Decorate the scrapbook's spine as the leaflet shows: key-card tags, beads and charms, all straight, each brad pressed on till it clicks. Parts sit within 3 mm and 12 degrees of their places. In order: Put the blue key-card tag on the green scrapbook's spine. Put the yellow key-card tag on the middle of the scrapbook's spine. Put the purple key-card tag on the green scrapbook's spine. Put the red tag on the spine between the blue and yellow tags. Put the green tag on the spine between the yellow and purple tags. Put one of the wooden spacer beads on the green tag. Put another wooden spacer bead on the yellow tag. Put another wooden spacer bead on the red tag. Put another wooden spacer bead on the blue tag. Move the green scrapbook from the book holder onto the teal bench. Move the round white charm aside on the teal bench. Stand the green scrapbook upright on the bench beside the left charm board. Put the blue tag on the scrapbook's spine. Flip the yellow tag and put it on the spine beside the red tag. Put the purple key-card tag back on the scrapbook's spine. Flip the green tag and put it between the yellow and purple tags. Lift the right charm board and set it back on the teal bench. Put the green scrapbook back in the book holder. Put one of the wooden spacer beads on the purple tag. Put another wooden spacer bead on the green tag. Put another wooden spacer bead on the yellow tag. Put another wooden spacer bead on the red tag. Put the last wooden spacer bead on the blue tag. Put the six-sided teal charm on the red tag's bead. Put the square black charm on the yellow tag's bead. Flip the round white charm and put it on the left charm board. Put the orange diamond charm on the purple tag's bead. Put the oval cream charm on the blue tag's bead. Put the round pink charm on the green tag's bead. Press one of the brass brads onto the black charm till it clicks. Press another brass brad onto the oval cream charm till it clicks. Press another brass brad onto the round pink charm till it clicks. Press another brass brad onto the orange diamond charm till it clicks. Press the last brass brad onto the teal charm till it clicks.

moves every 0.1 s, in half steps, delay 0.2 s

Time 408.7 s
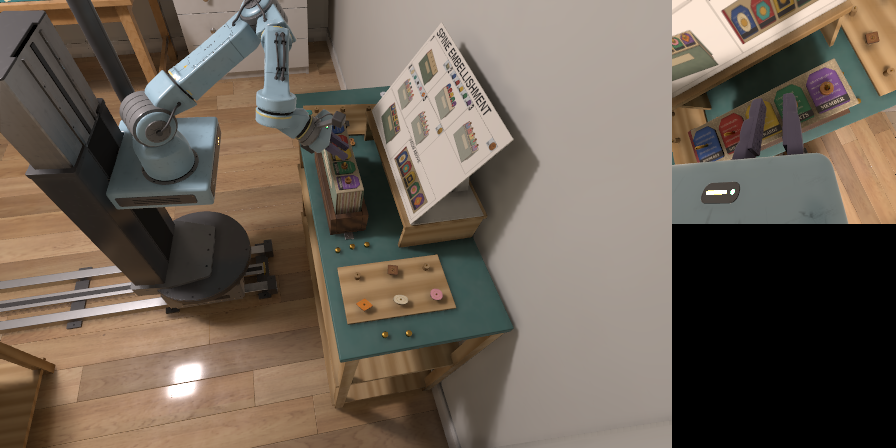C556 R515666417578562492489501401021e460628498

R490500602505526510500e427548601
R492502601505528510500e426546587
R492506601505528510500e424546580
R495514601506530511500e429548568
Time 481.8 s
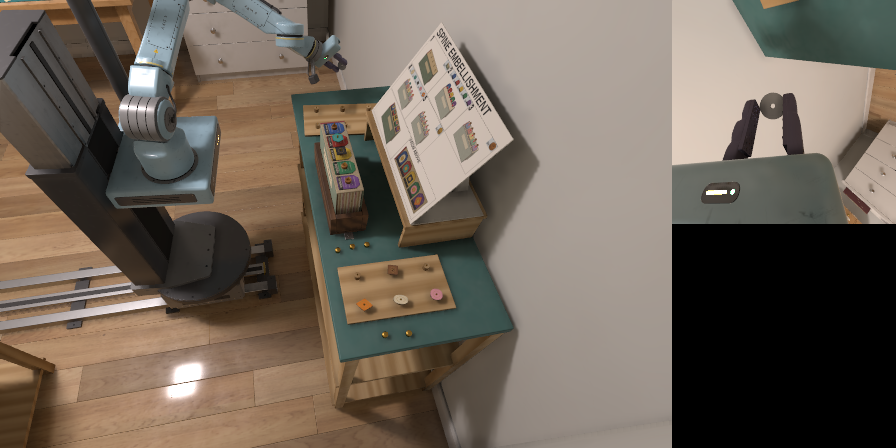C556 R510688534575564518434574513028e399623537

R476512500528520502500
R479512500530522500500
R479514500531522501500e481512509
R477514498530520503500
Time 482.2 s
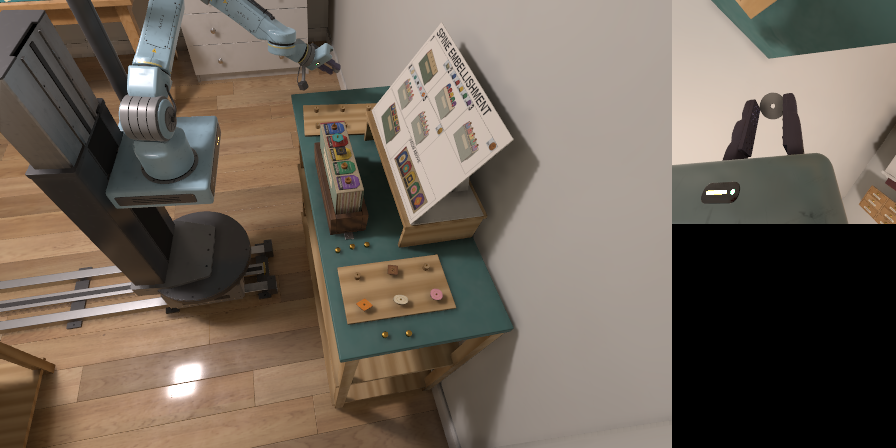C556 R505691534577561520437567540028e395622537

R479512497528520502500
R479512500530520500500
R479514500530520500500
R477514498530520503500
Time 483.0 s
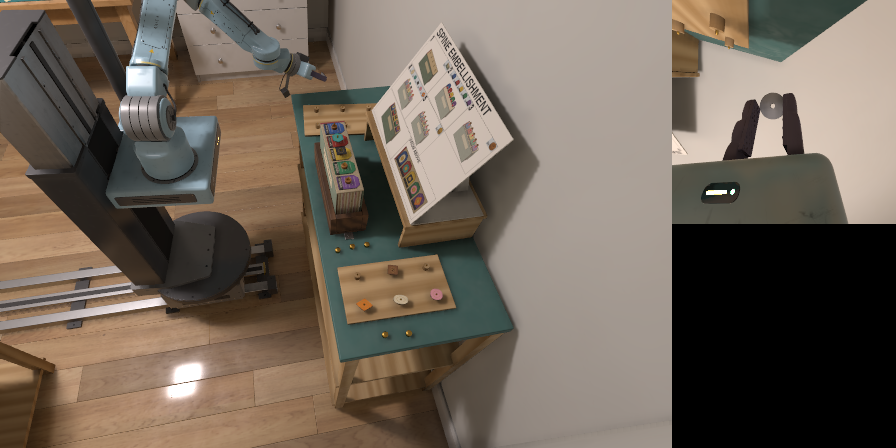C556 R496696533582553521456537582028e387625539

R480512498531520501500
R477514498531520501500
R479518500528520502500
R489526498521516500500
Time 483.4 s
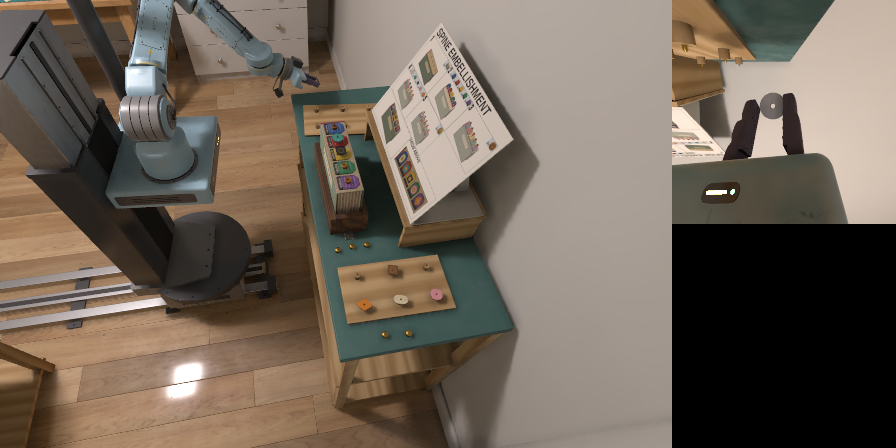C556 R491699532585549519470516594028e383628541

R497534500516512501500
R506538503510506501500
R510536504
R507522501
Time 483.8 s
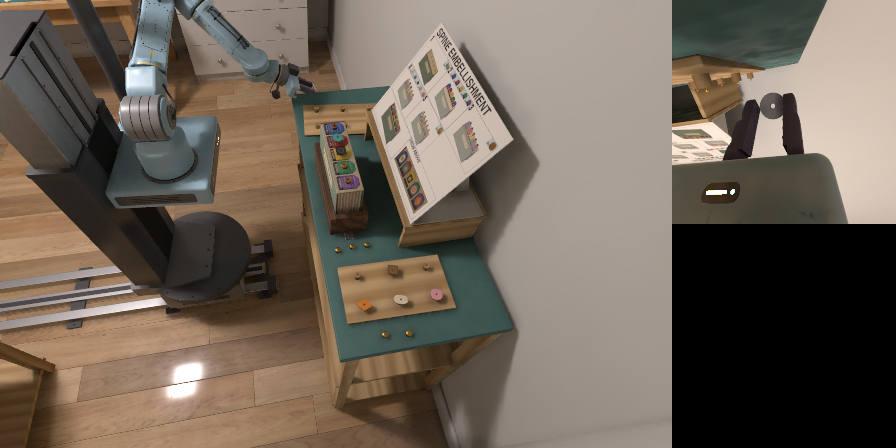C556 R489706533587547517480501598028e381633543

hold
R500500500
hold
R500502500
R504512501
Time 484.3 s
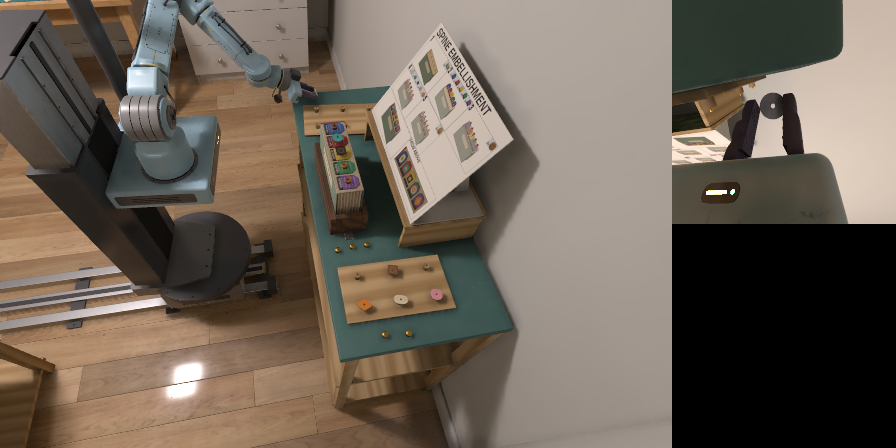C556 R490709533587547517480500598028e383637545

R507520501
R506516500
hold
hold
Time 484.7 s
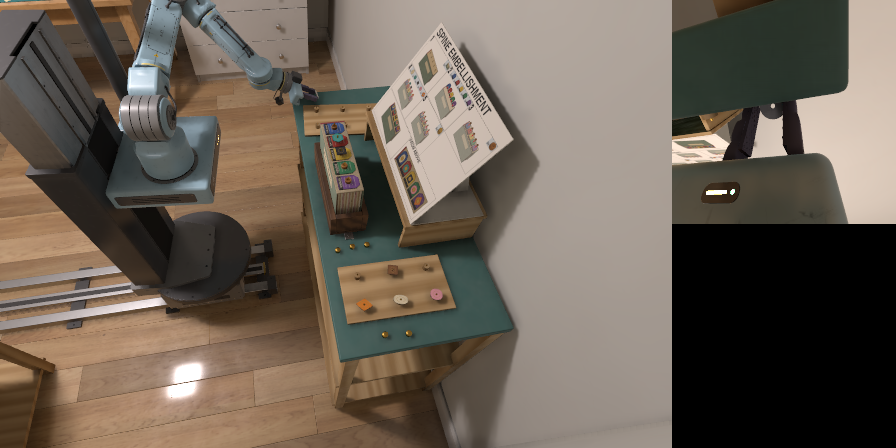C556 R491712533586547518480500598028e384639546

hold
R500500500
R500504500
R500506500
R500506500
R500504500
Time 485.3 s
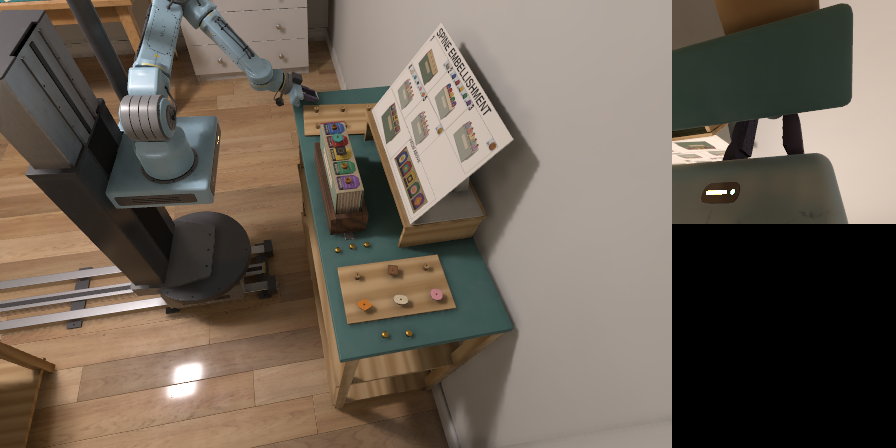C556 R491713533586547517480500598028e385640546

R500504500
R500504500e493514505
Re494510503
R499502501
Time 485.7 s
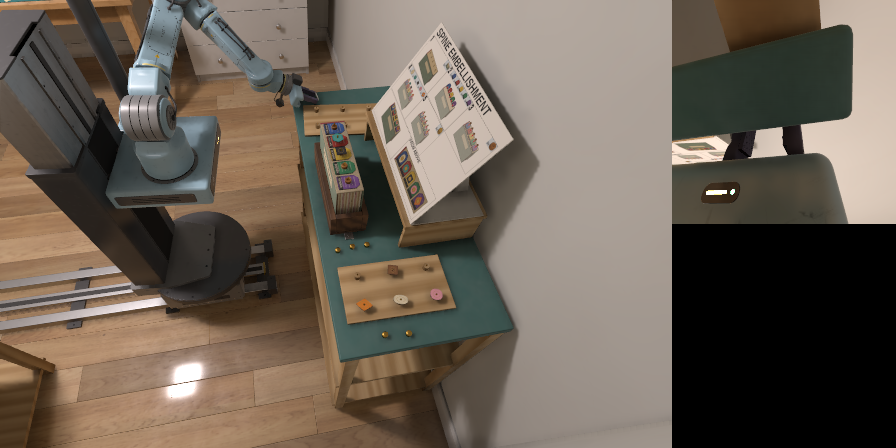C556 R491714533586547517480500598028e385641546

hold
hold
hold
hold
hold
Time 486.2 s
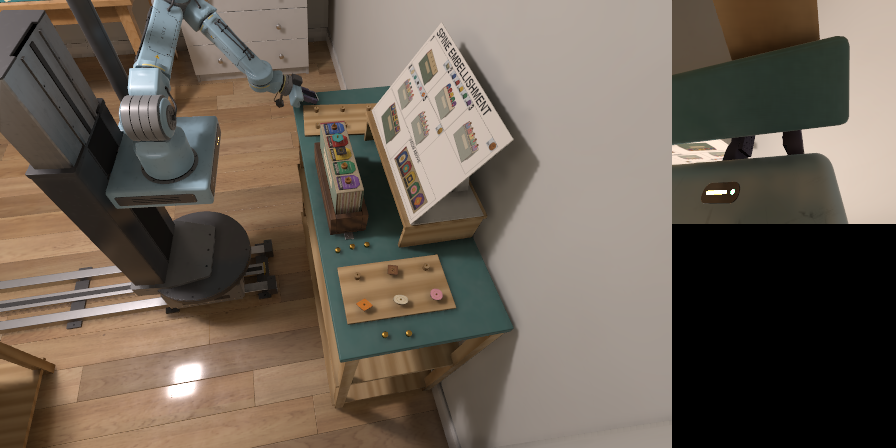C556 R491714533587547517480500598028e384643547

hold
hold
hold
R500500500500500500513
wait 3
R501500501
R500500506
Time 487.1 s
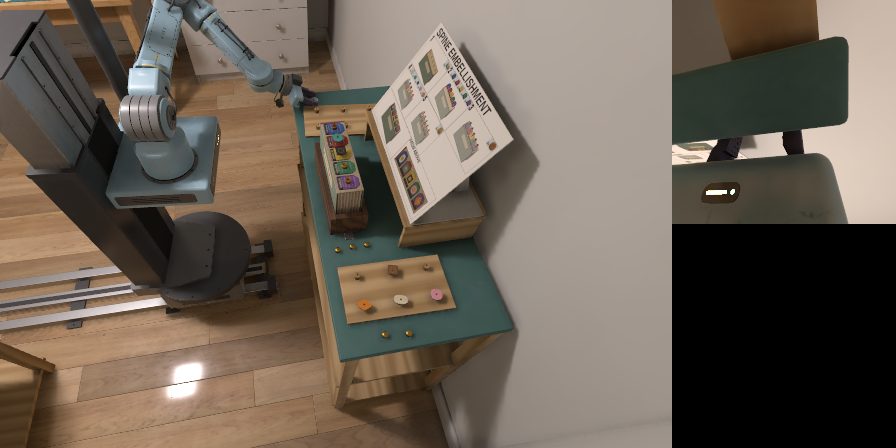C556 R491714533587547517480500598041e384643547

R499500507
R497500506
R500496503
R499484501
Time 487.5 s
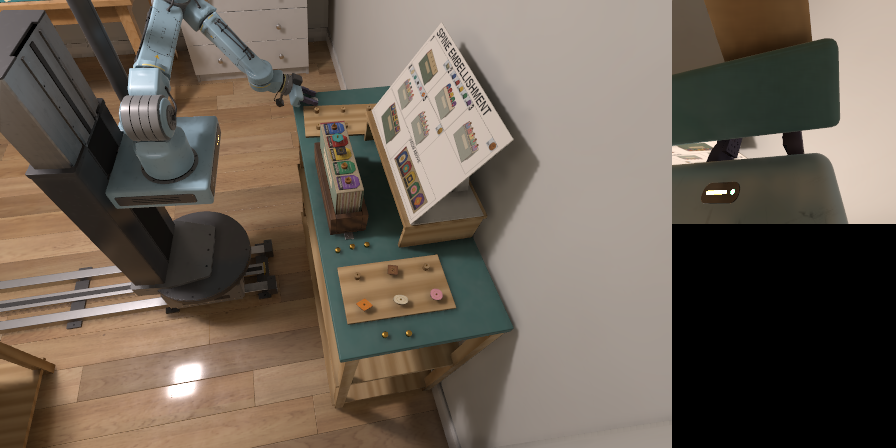C556 R491714534587547517480500598041e384643547

R497472500
R496466499
R496466499
R496470499
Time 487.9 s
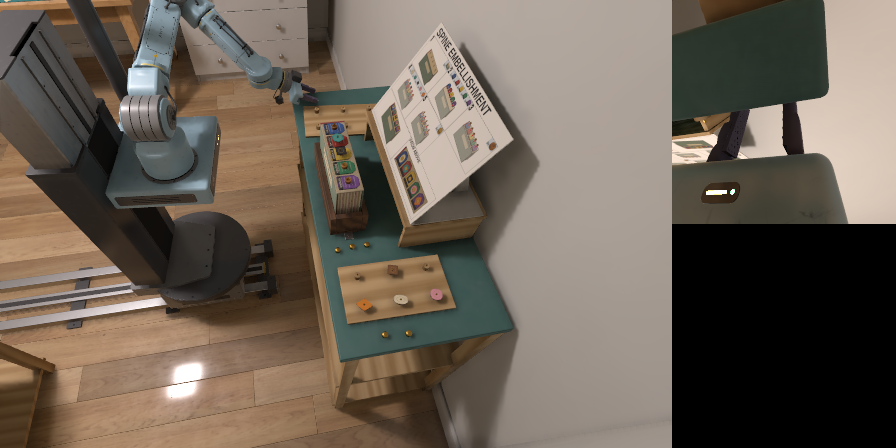C556 R490711534587547518480500598041e383640546

R496478499
R499490499
hold
hold
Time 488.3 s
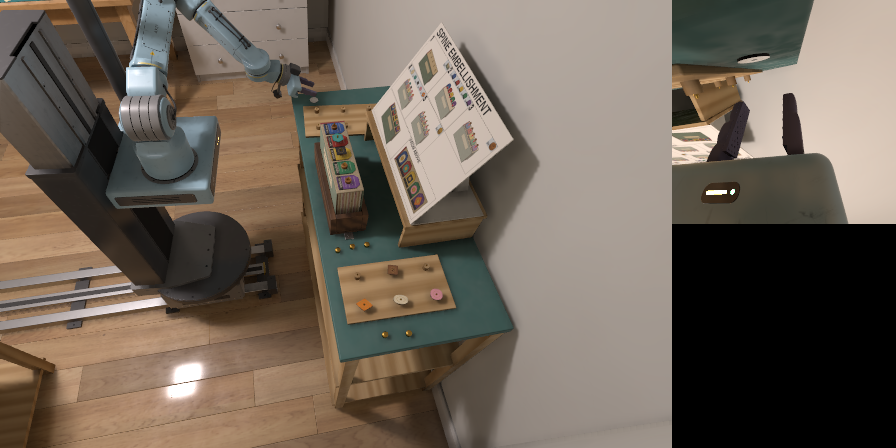C556 R489705534587547518480500598041e382633543

R497492500492496500500
R492484500483488498500
R487478499477482498500
R487478499472480498500
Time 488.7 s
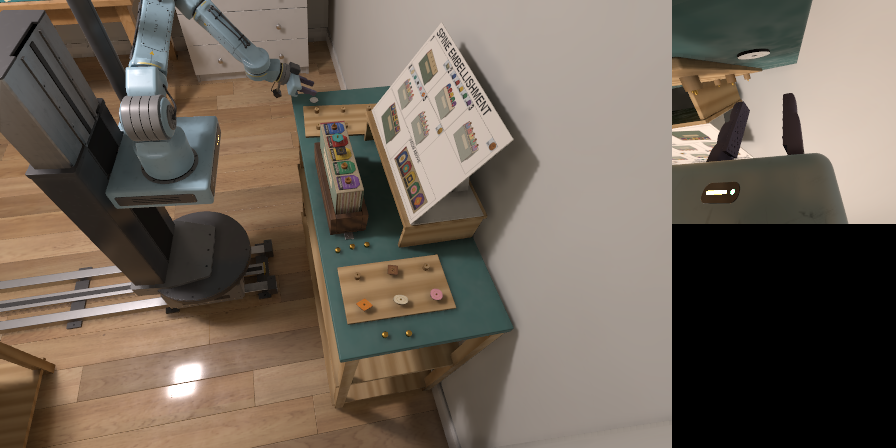C556 R489704534586548517479502598041e381632542

R487476496470480500500e481482491
R487476496469480499500e481482491
R489480498472480498500e485482489
R490484499472480498500e490484491
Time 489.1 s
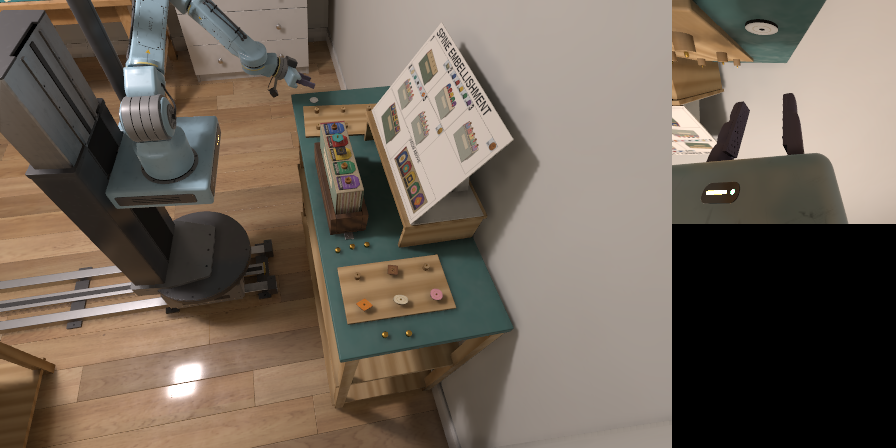C556 R486699533584550520465522591041e378628540

R493488496470480497500e493490493
R494494495472480498500e494494497
R496498496470480500500
R496500496470480500500
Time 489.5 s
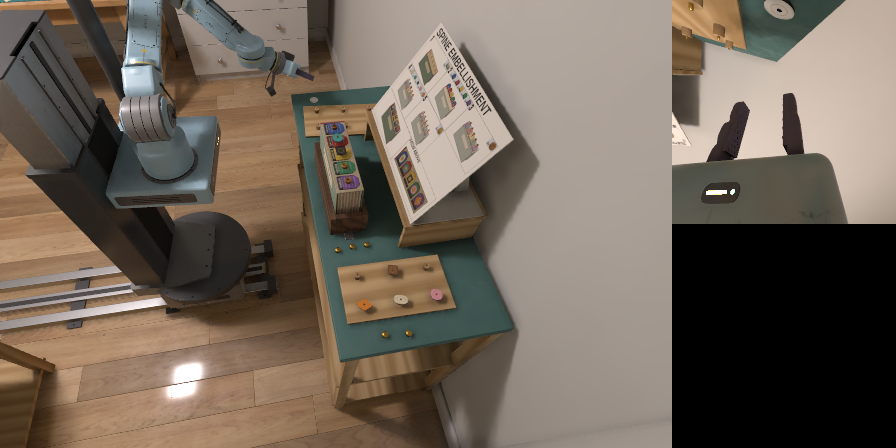C556 R484695533582554521453542577041e375625538

R497500494472480498500
R497500494470480497500
R497500494470480497500
R497500494470480500500
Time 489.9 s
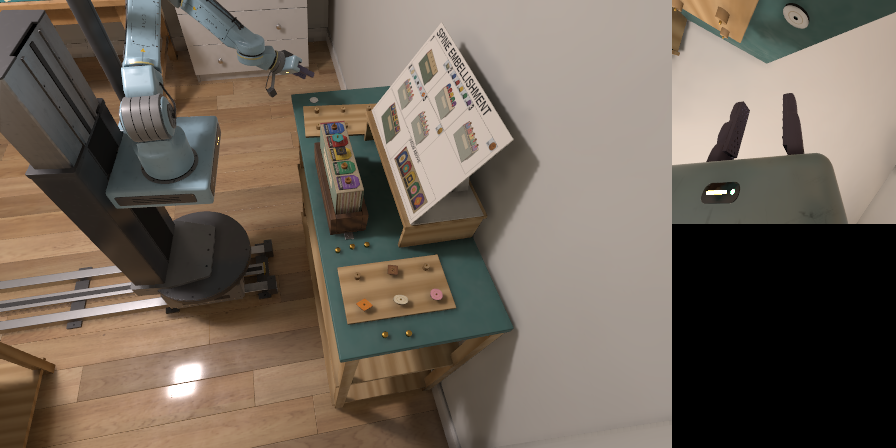C556 R483695532579558521442557558041e375624538

R497500494470480500500e494508503
R497500494472480498500
R496500496470480497500
R498498493470480497500
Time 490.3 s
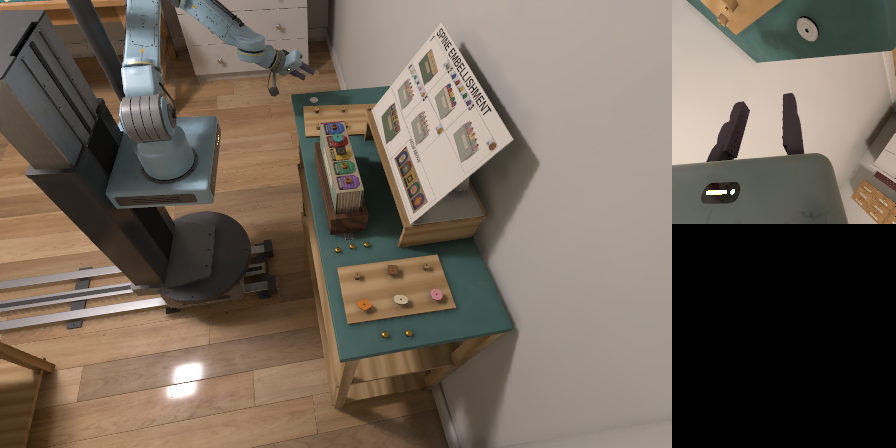C556 R483695530576562519436569534041e374625539

R497500494470480500500
R497502494472478498500
R498502493472478498500
R500504494472478498500e498520509
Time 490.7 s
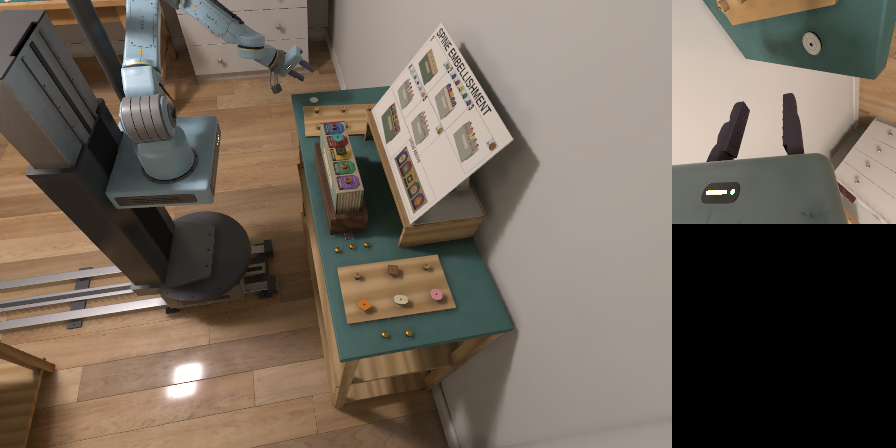C556 R482695529574565517433574507041e373627539

R503502494474476498500
R503504497474474498500
R504506496474474498500
R504506496476474500500e508526512
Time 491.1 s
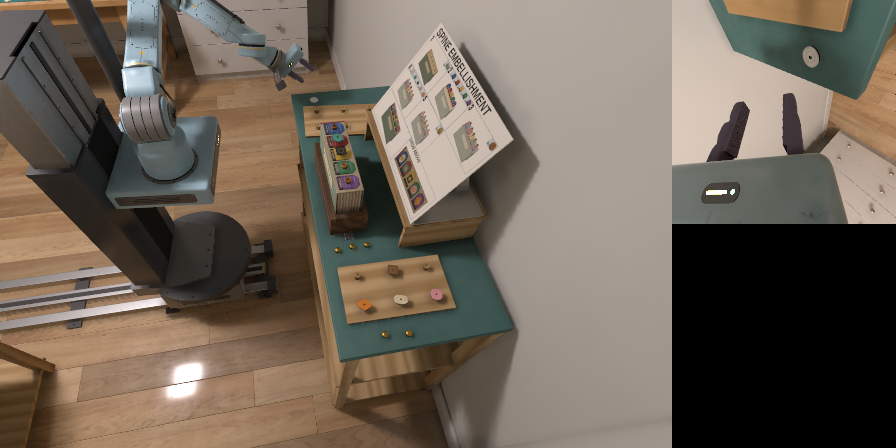C556 R482695528572567516436574480041e372631541

R504506496476474500500
R507506495474474498500
R507506495476474500500
R504506496476474500500
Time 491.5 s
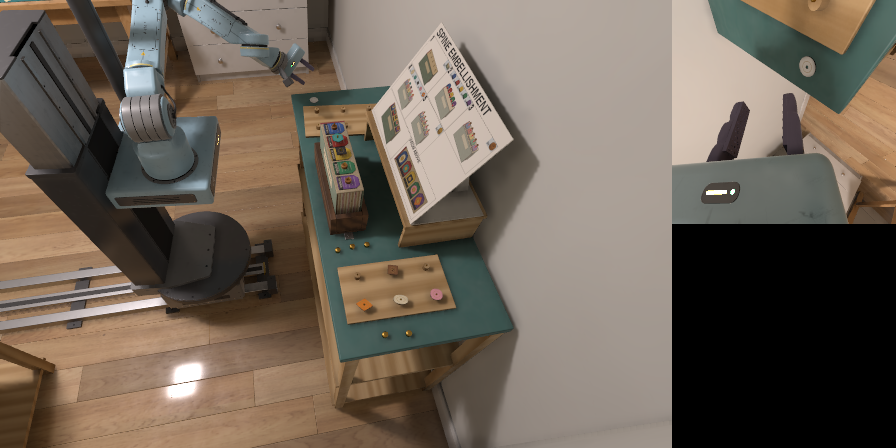C556 R483696527569570517443568454041e374636544

R504506496476474500500
R506506497477474498500e510524509
R505506494477474498500
R505506494476474500500
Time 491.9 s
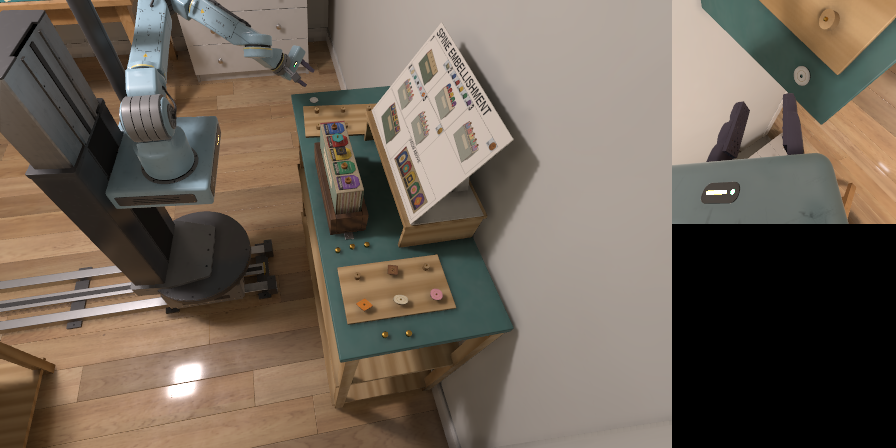C556 R484698526566573517455557431041e376640545

R505506494476472500500e512524508
R505506494476472500500
R504506496476474500500
R507506495476474500500
